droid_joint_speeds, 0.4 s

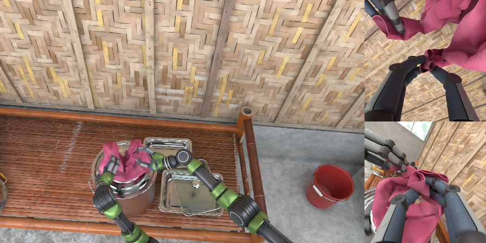R joints -47 78 19 62 -61 -8, 601 538 473, 38 93 0, 76 -31 57, 0, tips 0 -2 145, 12 4 147, -12 6 148. L joints 58 35 109 31 -94 -68, 562 636 463, 99 -15 -5, 5 62 -79, 0, tips 0 6 146, 12 -7 148, -12 -5 147. Torso joints 297. Camera -176 384 1783, 60 -3 -80, 4 -100 7

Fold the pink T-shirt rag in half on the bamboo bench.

[-0.02, -0.06, 0.17, -0.36, -0.15, -0.11, 1.00, 0.000, 0.000, 0.000, 0.000, 0.000, 0.000, 0.000, 0.000, 0.000, 0.07, -0.03, -0.03, 0.17, -0.22, 0.22, 1.00, 0.000, 0.000, 0.000, 0.000, 0.000, 0.000, 0.000, 0.000, 0.000, 0.000]
